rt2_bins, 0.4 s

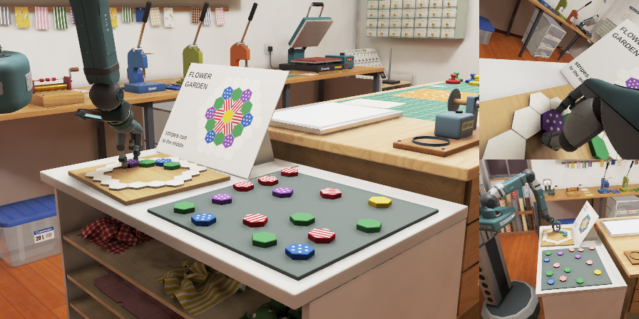R 392 447 32, 0 11 -99, 69 72 8, 25, tips 15 19 125, 15 73 125, 7 45 64. Base. Camera 137 -961 399, 36 90 -25, 92 -38 -1

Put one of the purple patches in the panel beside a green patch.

0 128 128 128 128 128 128 167 128 121 128 128 135 128 128 128 128 128 128 128
